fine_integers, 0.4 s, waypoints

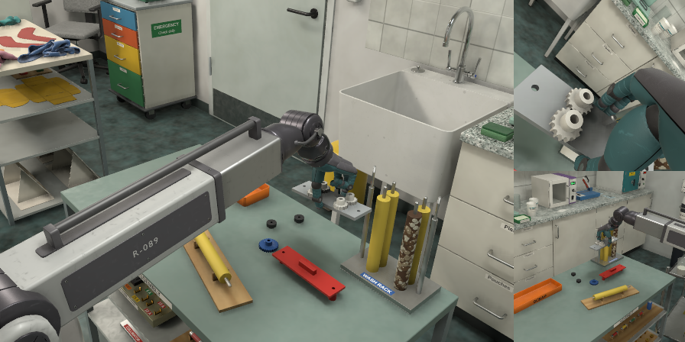R 719 264 191, 1 -9 -100, 96 27 -2, 53, tips 15 13 122, 24 80 123, 7 81 123, -8 29 64, -17 31 56. Base. Camera 147 -568 818, 37 79 -49, 91 -41 2
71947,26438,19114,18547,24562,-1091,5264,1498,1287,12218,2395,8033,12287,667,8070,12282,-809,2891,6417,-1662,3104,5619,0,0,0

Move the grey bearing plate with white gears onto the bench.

72237,31237,10213,18552,24597,-1054,3813,1612,3213,11852,2276,6778,12176,622,6931,12056,-867,2935,6232,-1571,3102,5708,31,-24,-11
